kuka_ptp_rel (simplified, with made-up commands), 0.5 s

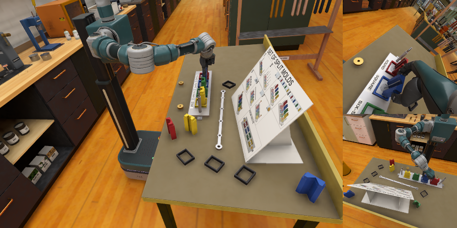R joints 91 35 -98 85 121 -58 -52, 551 -14 954, -1 0 -100, -4 100 0, 49, tips 15 14 124, 24 78 126, 6 78 125, -10 43 56, -22 42 51. Torso joints 686. Base. Camera 674 -1013 1481, -27 73 -62, 96 23 -14

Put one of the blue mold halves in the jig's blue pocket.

PTP_REL {A1 -0.95, A2 -0.19, A3 -0.06, A4 -0.44, A5 -0.39, A6 0.50, A7 -0.55}
GRIP(33.4)
